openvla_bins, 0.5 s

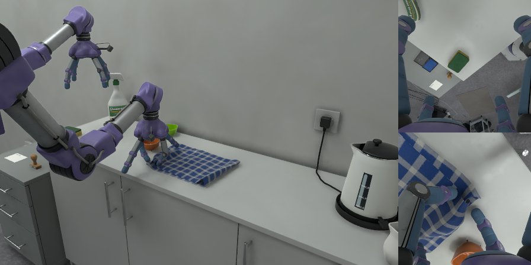R -184 111 1286, -1 93 37, -80 -23 56, 42, tips 0 -31 179, 145 0 158, 0 31 179, -144 0 159. L -504 -236 1467, -1 93 37, 82 22 -53, 195, tips 0 110 179, 110 0 179, 0 -110 179, -110 0 179. Camera 600, 0 -93 -37

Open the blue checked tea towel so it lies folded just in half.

127 130 122 127 125 127 55 128 129 128 128 128 128 128 128 128 128 128 128 128 128 128 128 128 128 255 128 128 128 128 128 128 128 128 128 128 128 128
